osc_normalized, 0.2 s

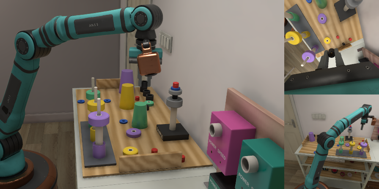R 836 -132 1104, 0 1 -100, 95 31 0, 20. Base. Camera 1162 -1150 1436, -29 90 -33, 95 32 4

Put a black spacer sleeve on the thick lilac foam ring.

[-0.224, -0.181, -0.011, 0.000, 0.000, 0.000, 0.75, 0.000, 0.000, 0.000]
